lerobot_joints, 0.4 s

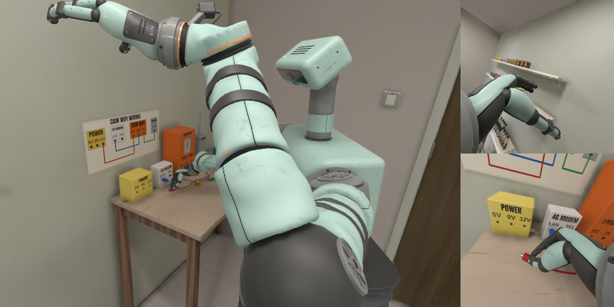R joints -1 47 6 104 44 -64 92, 474 -467 65, 42 32 -85, 61 -79 0, 0, tips 13 33 103, 13 48 105, 5 38 53. L joints 83 81 -21 124 72 -89 150, 472 213 664, 77 -61 -19, -63 -68 -38, 81, tips 13 10 103, 18 -89 104, 3 -89 105. Torso joints 278. Base. Camera 283 644 641, -5 -94 -33, -100 3 7
{"right_j1.pos": -0.5, "right_j2.pos": 46.8, "right_j3.pos": 5.7, "right_j4.pos": 103.7, "right_j5.pos": 44.1, "right_j6.pos": -64.0, "right_j7.pos": 92.0, "right_grip.pos": 0, "right_thumb_x.pos": 13.3, "right_thumb_y.pos": 33.0, "right_thumb_z.pos": 103.4, "right_index_x.pos": 13.4, "right_index_y.pos": 48.4, "right_index_z.pos": 104.8, "right_middle_x.pos": 5.3, "right_middle_y.pos": 37.7, "right_middle_z.pos": 52.7, "left_j1.pos": 83.1, "left_j2.pos": 80.6, "left_j3.pos": -21.3, "left_j4.pos": 124.5, "left_j5.pos": 72.3, "left_j6.pos": -89.3, "left_j7.pos": 149.6, "left_grip.pos": 100, "left_thumb_x.pos": 12.7, "left_thumb_y.pos": 10.3, "left_thumb_z.pos": 103.3, "left_index_x.pos": 17.8, "left_index_y.pos": -89.0, "left_index_z.pos": 104.3, "left_middle_x.pos": 3.4, "left_middle_y.pos": -89.5, "left_middle_z.pos": 105.3, "t1.pos": 278.2, "forward.pos": 0.0, "left.pos": 0.0, "turn_left.pos": 0.0}

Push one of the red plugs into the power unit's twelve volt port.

{"right_j1.pos": 5.9, "right_j2.pos": 36.9, "right_j3.pos": 6.4, "right_j4.pos": 106.0, "right_j5.pos": 32.0, "right_j6.pos": -83.6, "right_j7.pos": 111.5, "right_grip.pos": 0, "right_thumb_x.pos": 14.3, "right_thumb_y.pos": 45.2, "right_thumb_z.pos": 98.4, "right_index_x.pos": 16.4, "right_index_y.pos": 32.1, "right_index_z.pos": 97.8, "right_middle_x.pos": 5.2, "right_middle_y.pos": 37.7, "right_middle_z.pos": 52.7, "left_j1.pos": 83.1, "left_j2.pos": 80.6, "left_j3.pos": -21.3, "left_j4.pos": 124.5, "left_j5.pos": 72.3, "left_j6.pos": -89.2, "left_j7.pos": 149.6, "left_grip.pos": 100, "left_thumb_x.pos": 12.7, "left_thumb_y.pos": 10.2, "left_thumb_z.pos": 103.3, "left_index_x.pos": 17.8, "left_index_y.pos": -89.0, "left_index_z.pos": 104.3, "left_middle_x.pos": 3.4, "left_middle_y.pos": -89.4, "left_middle_z.pos": 105.3, "t1.pos": 278.2, "forward.pos": 0.2, "left.pos": -0.1, "turn_left.pos": 0.0}
